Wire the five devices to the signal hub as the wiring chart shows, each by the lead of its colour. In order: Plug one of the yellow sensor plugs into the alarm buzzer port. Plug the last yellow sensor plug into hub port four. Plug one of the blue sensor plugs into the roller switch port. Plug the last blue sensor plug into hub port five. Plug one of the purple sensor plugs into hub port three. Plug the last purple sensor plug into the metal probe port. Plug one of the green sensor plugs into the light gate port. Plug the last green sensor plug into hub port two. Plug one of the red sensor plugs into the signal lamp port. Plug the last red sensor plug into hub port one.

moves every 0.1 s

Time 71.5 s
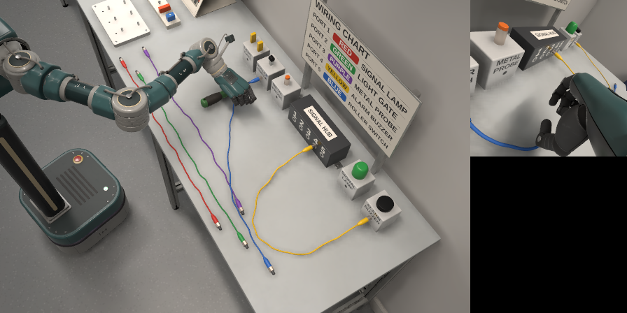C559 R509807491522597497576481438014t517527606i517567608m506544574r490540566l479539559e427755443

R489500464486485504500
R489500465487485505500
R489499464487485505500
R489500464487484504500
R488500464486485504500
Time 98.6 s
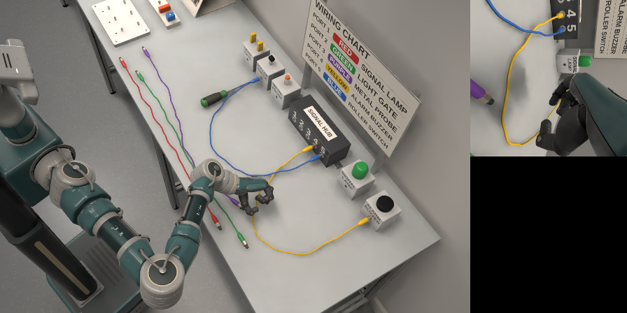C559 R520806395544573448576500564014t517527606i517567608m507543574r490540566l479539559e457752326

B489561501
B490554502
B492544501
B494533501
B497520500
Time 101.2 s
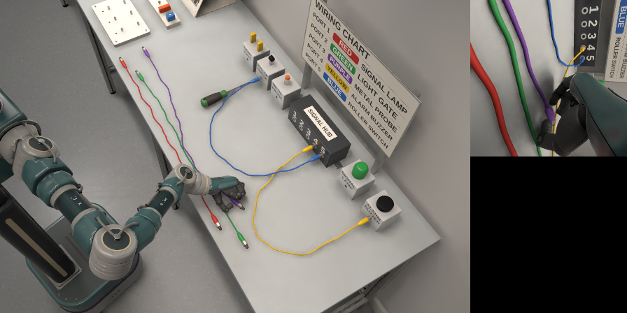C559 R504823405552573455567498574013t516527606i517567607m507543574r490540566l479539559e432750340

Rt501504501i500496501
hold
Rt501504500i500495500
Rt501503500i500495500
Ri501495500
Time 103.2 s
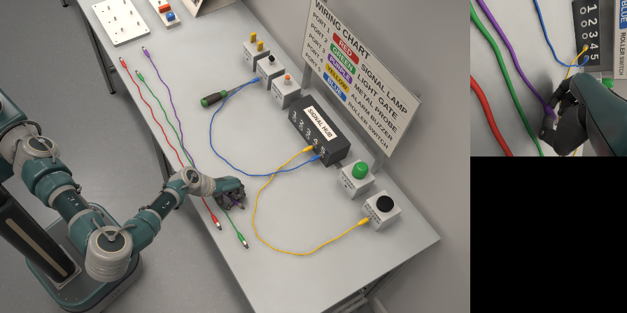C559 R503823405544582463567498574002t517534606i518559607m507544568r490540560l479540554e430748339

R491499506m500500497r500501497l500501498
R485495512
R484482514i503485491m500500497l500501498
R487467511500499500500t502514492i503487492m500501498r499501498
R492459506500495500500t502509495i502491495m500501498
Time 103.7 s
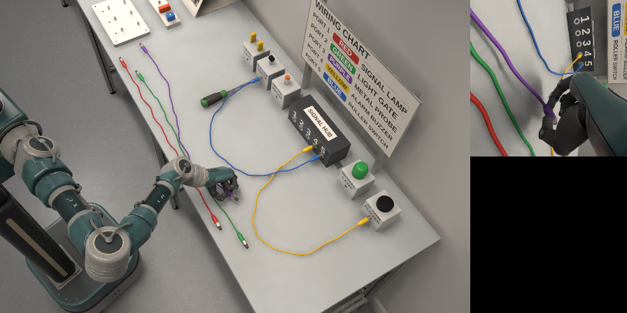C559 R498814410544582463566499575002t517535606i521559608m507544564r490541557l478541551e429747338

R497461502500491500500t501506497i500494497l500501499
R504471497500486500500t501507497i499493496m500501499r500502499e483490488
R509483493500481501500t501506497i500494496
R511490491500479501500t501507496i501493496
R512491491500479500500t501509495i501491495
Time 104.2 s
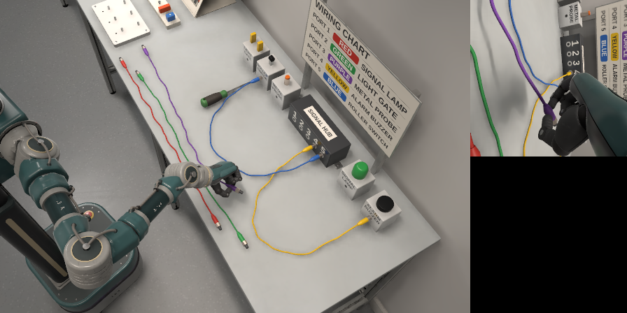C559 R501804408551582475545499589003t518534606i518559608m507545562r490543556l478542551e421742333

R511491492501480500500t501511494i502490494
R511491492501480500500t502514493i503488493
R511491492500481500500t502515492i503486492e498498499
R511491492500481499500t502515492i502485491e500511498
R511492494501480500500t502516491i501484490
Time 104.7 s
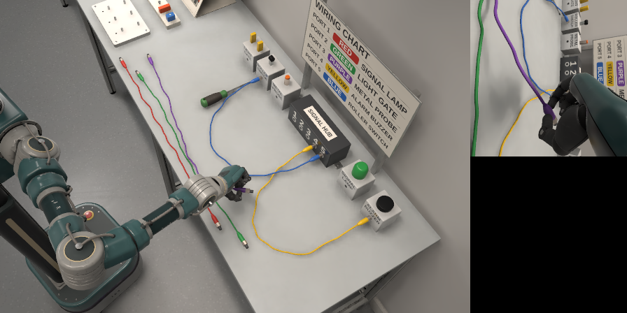C559 R508799404558581495510499599002t518535606i518559608m507545562r490543556l478542551e419739332

R511492494501479500500t502515492i503485491
R511490494500479500500t502517491i504484490
R511490494500480500500
R509492495500483500500t501515492i503486491
R507494496500487499500t501510495i502489494
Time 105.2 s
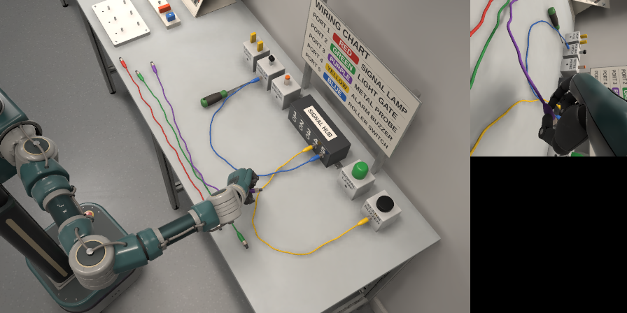C559 R514795401556581514478499598002t518535606i519559608m507545562r490543556l478542551e423747334

R503496498500492499500t500507497i501492496
R500498499500497500500i501492496
hold
hold
B503497505
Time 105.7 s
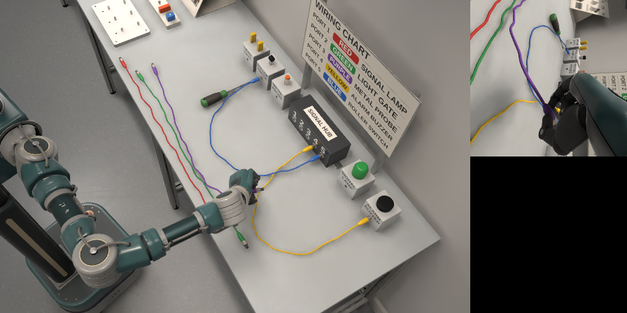C559 R515794401556581516474499596002t517535606i518559608m507545562r490543556l478542551e425748335

B510491518
B521482537
B530474554
B536469563
B537469563
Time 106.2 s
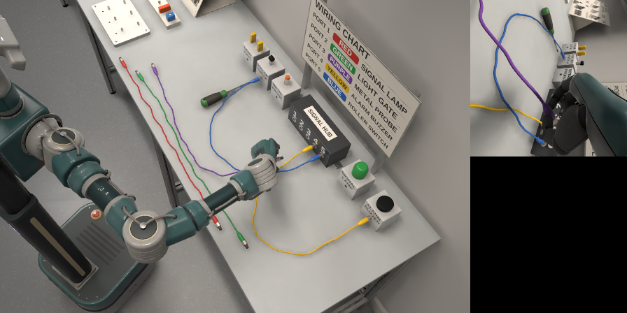C559 R533795431552581525459499591002t517535607i518559608m507545562r490543556l478542551e450748349

B532473555
B522481540
B510491520
Rt501508496i502491495
hold
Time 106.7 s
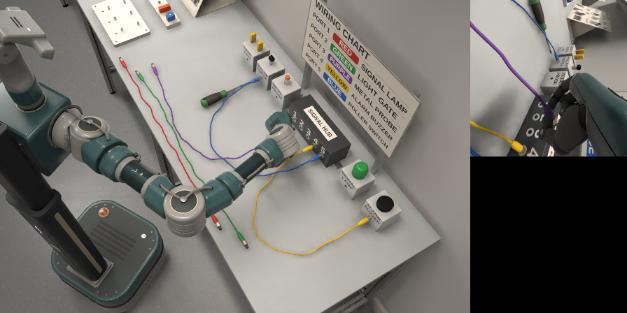C559 R541794451550581529450499587003t517535607i518559608m507545562r490543556l478542551e470747364

Rt501507496
hold
hold
hold
hold
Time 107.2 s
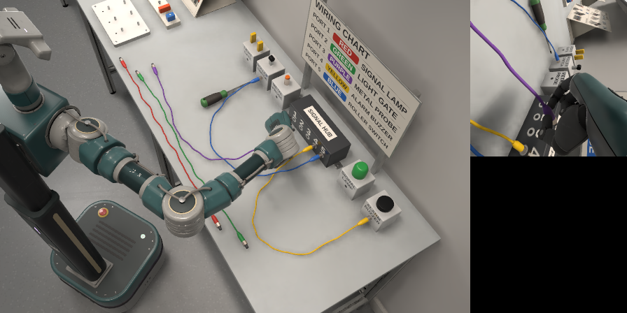C559 R541795451550581530451499587003t518534607i519559608m507545562r490543556l478542551e470748364

hold
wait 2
R501505501497500498500
R504513503493499497500
R507521505489499495500
R509527506486499494500
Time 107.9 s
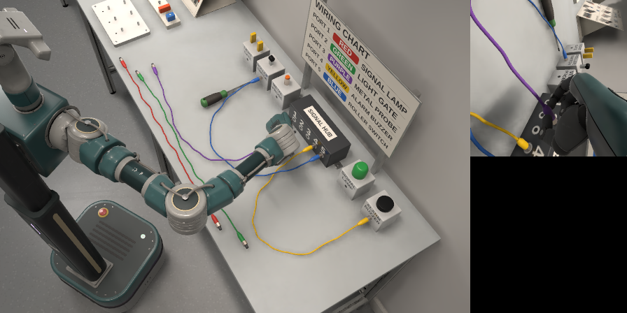C559 R543799451553582523450508586003t518534607i519559608m507545562r490543556l478542551e472748367

R510530506484498493500t500509496
R510531506483498492500t501510495i502490494
R511527506485498493500t501512494i502488492
R511520507489499495500t501514493i502487491
R513510508494499497500t502515492i503485490
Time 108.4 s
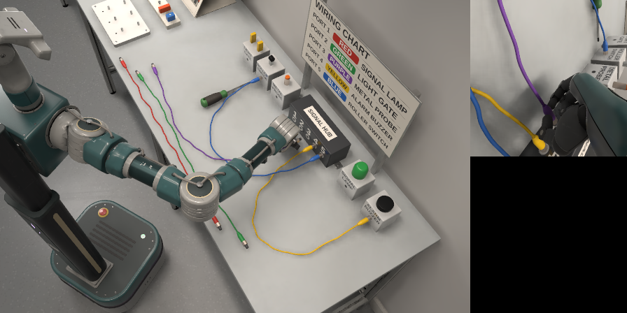C559 R550814454561579504450535579003t517534607i519559608m507545562r490543556l478542551e479753377

R513503508i503486491
R508499505t501509496i501490494
Rt501507496i502492495
hold
hold
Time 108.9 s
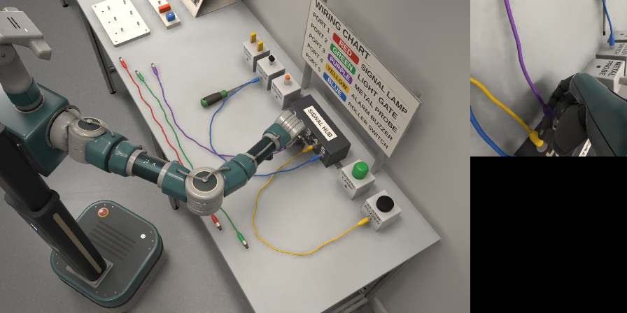C559 R554815456562578503450537578003t518534606i519559608m507545562r490543556l478542551e481755381

Rt500508497
R499500500500501499500
R499500501
R500500502500502499500
R501499503501501499500
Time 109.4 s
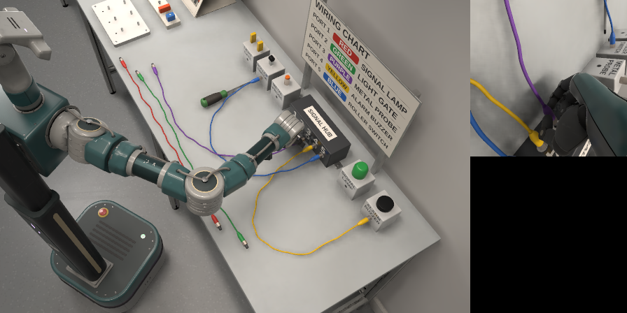C559 R554815457563578502452537579003t517534607i519559608m507545562r490543556l478542551e481755381

R503499503501501499500
R504499502
R503499502
hold
R500499501500500499500t501510496i501491495
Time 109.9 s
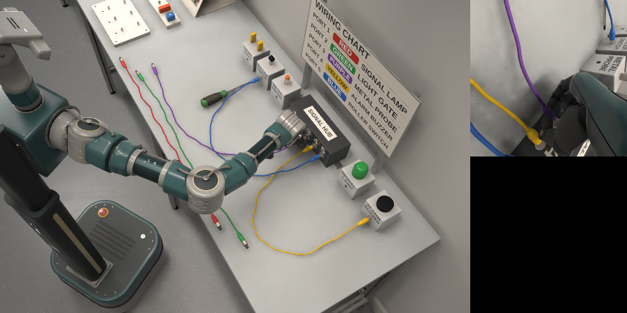C559 R556815458563577502452537580003t517534607i519559607m507545562r490543556l478542551e482756383

R500499501t501511495i501489494
Rt501513493i502488492
R501499501t502516491i503485490
R504498502t502519490i504483489
R508498504
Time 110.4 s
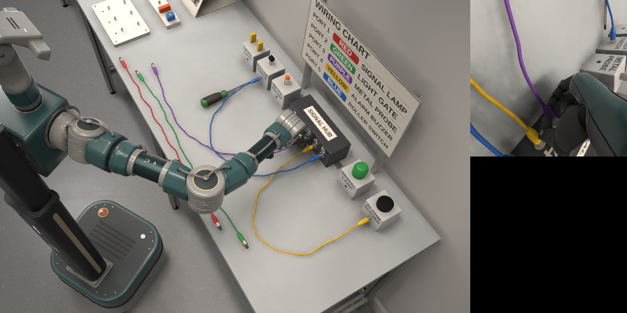C559 R556815458564577502453537580003t518534606i519559607m507545562r490543556l478542551e482756383

R511499505
R513498505
R510499504
Rt502519489i504483490
hold
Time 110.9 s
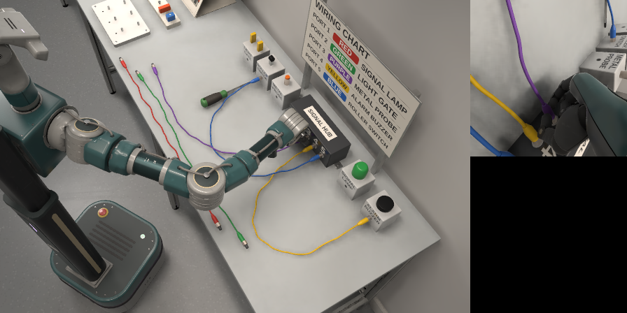C559 R558815459564577503452537579002t519535606i518559608m507545562r490543556l479542550e483758386

R508499502500502500500
hold
hold
R502499500
R497499499
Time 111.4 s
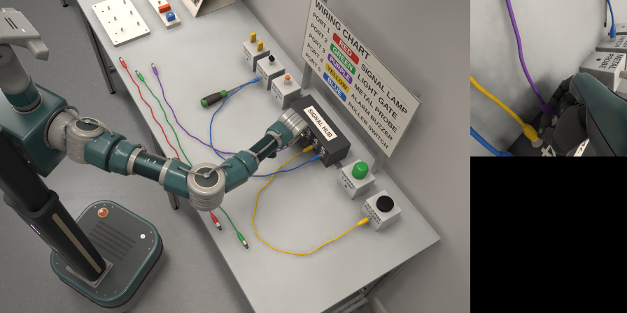C559 R558815459565576503452538579002t520535606i518560608m507545562r490543556l479542550e483757385

R496499498
hold
Rt501516490i504484490
Rt500514491i503485491
Rt500513492i503487492
Rt500507496i501493496
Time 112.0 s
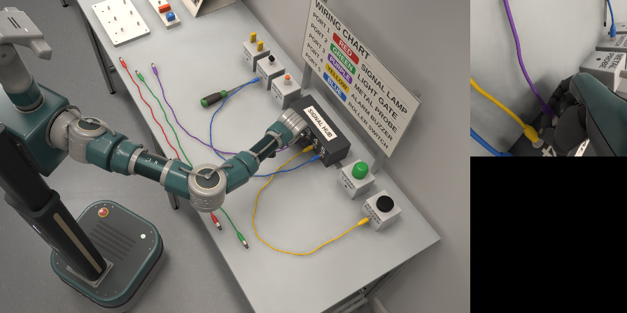C559 R558815459564577502453537580002t519535607i520559609m507545562r490543556l478542550e482757384

Rt501500500i499500500
Rt501499500i499501500
Rt501498500i500502500
R498499500t500497501i499502499
Rt500497500i499503499
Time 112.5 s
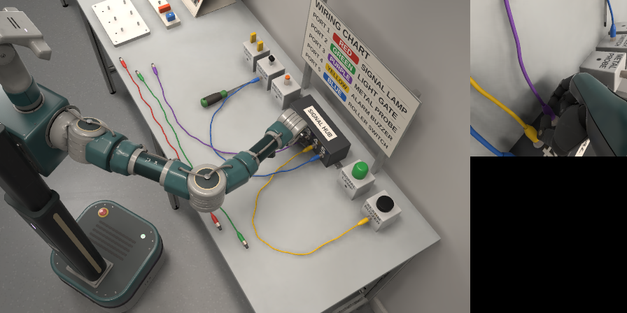C559 R557815458564577502453537580006t519532607i518562608m507545562r490543556l478542550e482757384

Rt499494501i498506499m500499504r500498504l501498503
Ri499505500m500498507l500499503
Rt499496500m500499508r500498507l501498506
Rt499499499i500501500m500499507r500500504l500499504
Rm499500505r500500504
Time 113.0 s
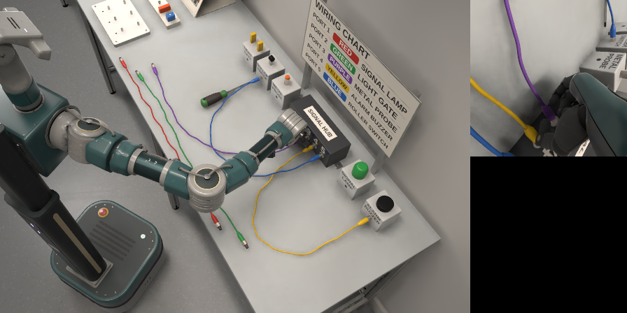C559 R557815458564577502453537580013t518527607i517567608m507543572r490541563l479540556e482757384

Rr500500502l500499503
Rr500500502l500500503
Rm500500501r500500502l500500504
Rl500500504
R498497500r500499501
R495489498
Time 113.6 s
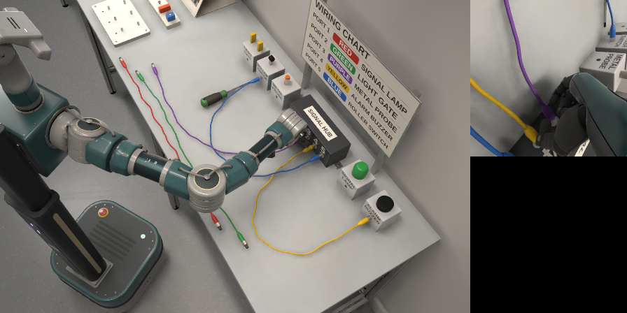C559 R557815458564577502453537580013t517527607i517568608m506543574r490541566l479539562e482757384

R490479497500501501500
R480474501502505503500l500500499
R471476509504509506500
R466485518506513508500l500500498
R465493524507515510500
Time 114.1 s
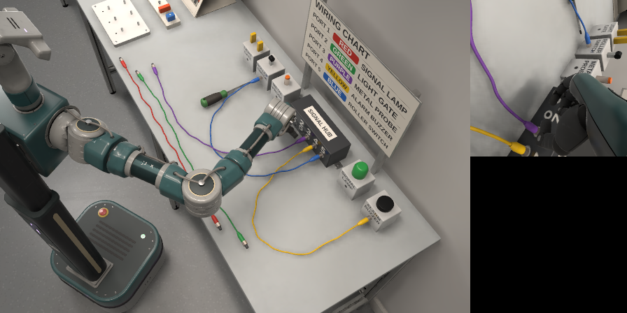C559 R545805463557582499462528588013t517527607i517568608m506543574r490540566l478539560e480754379

R464498526507516511500
R464498526507516511500
R463498525508517511500
R464497525508517510500
R464498525508516510500
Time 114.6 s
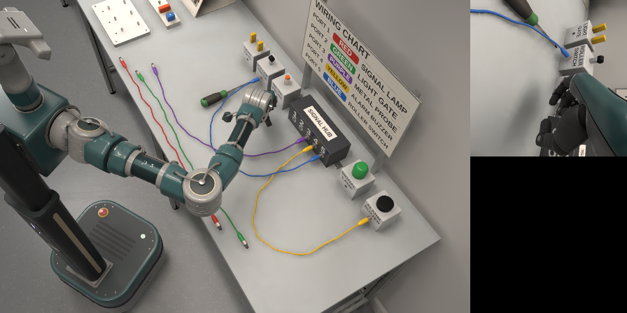C559 R527805476540592497485510598013t517527607i517568608m506543574r490540566l478539560e480754380

R464498526508516511500
R464498526508517511500
R464498525508517511500
R464498525508516511500
R464498525508516511500
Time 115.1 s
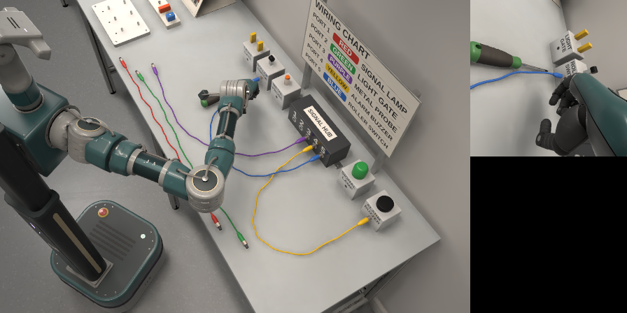C559 R509804489521598502512496599013t517527607i517568608m506543574r490540566l478539560e482756383

R464498525508517510500
R464499524508517510500e506502513
R464499525508517511500e505504514
R464498525508516511500e506505517
R463499524508516511500e505510519
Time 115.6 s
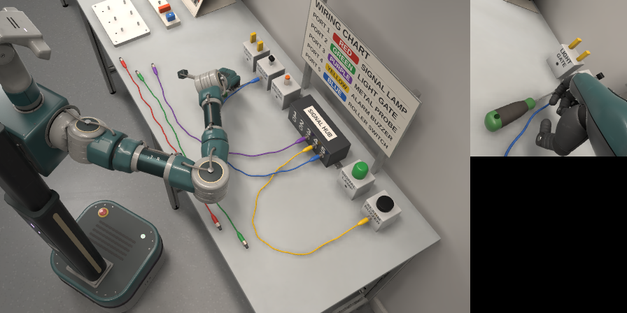C559 R492804501505599511538488592013t517527607i517568608m506543574r490540566l478539560e484758390

R464498524508517510500e506509520
R464499524508517511500e505512525
R464498525508517510500e505513528
R463499524508516511500e503514531
R463499524508516510500e503514532
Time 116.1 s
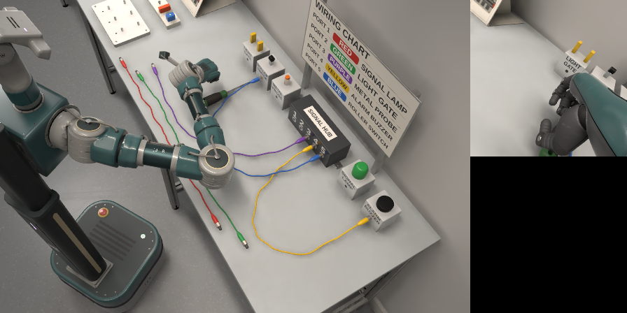C559 R472803515490596526567487573013t517527607i517568608m506543574r490540566l478539560e487764404

R463499524508516510500
R463499524508517510500
R463499524508517511500
R463499524508516511500
R465500523507515510500
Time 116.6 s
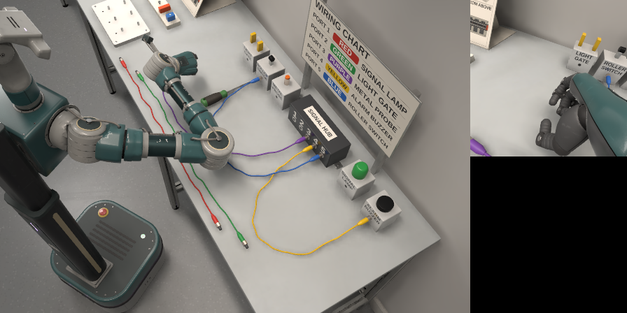C559 R454803528482588543587493550013t517527607i517568608m506543574r490540566l478539560e486774424

R468500521507514509500e490516539
R475500516505511506500
R482499510504507504500
R491499505502504502500
hold
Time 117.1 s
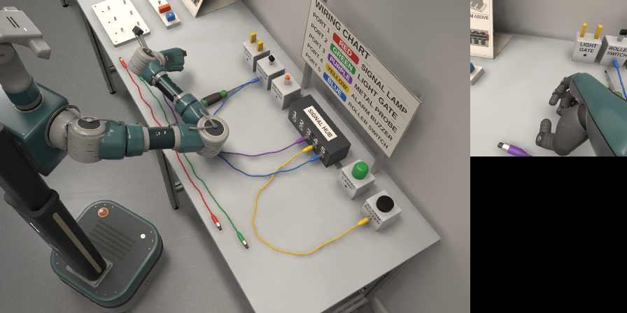C559 R445803535481584552593498536013t517527607i517568608m506543574r490540566l478539560e482780438

hold
hold
B496502500
B486508500
B475515500
B470518500
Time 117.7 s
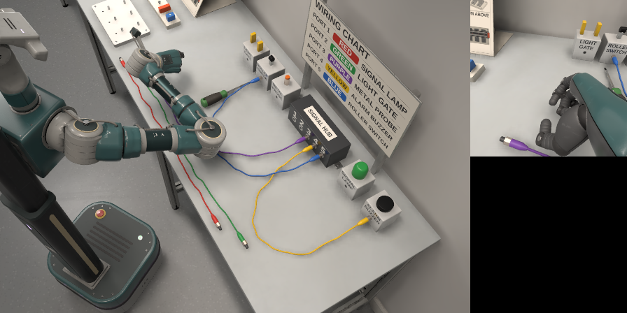C559 R442803533481584551593499536013t517527607i517568608m506543574r490540566l478539560e477780436

B476515500
hold
hold
hold
hold
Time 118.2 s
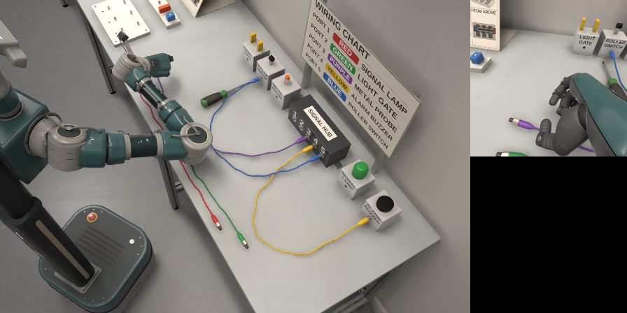C559 R433803529481584552593498536013t517527607i517568608m506543574r490540566l478539560e471780432

hold
hold
R497499499
hold
hold
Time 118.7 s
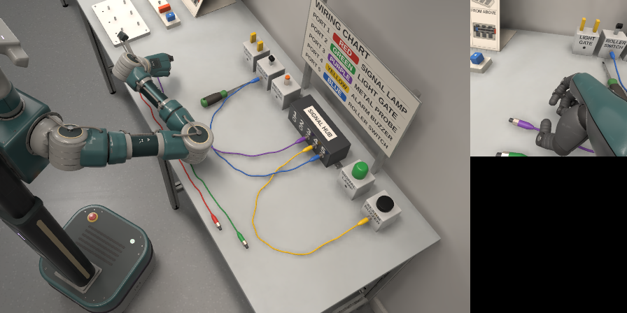C559 R434803529481584552593498536013t517527607i517568608m506543574r490540566l478539560e471780432

R496506504
R493514510
R490524517500500501500
R488529520
R488531519
